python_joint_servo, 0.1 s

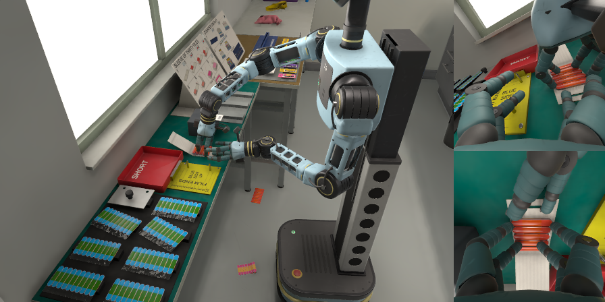R joints 68 18 -87 72 61 -75 -26, 553 -70 822, 18 -2 -98, 12 99 0, 56, tips 19 -32 131, 19 40 131, -19 20 131, -19 -20 131. L joints 0 5 -48 92 -76 -48 150, 511 11 854, 99 -1 -16, -8 -91 -40, 103, tips 19 88 118, 19 -31 131, -19 -15 131, -19 64 132. Torso joints 713. Base. Camera 335 1083 1675, 9 -79 -60, -100 -8 -3
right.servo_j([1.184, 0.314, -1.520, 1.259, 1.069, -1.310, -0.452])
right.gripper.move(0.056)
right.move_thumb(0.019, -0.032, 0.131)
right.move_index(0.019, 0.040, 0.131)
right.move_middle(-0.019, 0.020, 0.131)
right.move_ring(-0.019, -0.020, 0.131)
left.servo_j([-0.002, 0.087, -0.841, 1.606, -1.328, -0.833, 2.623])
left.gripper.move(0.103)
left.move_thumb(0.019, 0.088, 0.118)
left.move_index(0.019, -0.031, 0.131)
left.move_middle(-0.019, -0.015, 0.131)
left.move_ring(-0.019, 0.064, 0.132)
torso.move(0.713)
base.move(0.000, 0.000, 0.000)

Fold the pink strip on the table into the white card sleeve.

right.servo_j([1.182, 0.321, -1.522, 1.279, 1.064, -1.314, -0.440])
right.gripper.move(0.040)
right.move_thumb(0.019, -0.030, 0.131)
right.move_index(0.019, 0.036, 0.131)
left.servo_j([0.000, 0.086, -0.841, 1.602, -1.329, -0.835, 2.617])
left.gripper.move(0.104)
left.move_thumb(0.019, 0.087, 0.119)
left.move_ring(-0.019, 0.065, 0.132)
